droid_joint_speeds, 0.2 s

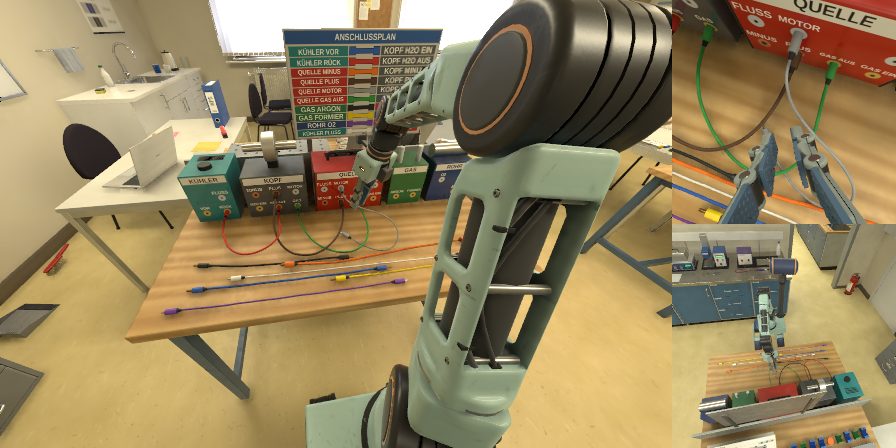R joints 26 16 20 98 7 53 -44, 560 -34 140, 26 15 -95, 55 -83 1, 20. Torso joints 252. Base. Head -9 41. Camera 3 122 547, 74 -11 -66, -15 -99 0

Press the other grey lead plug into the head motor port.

[0.06, 0.02, 0.03, 0.01, -0.19, 0.34, -0.52, 0.86, 0.000, 0.000, 0.000, 0.00, 0.00, 0.00]
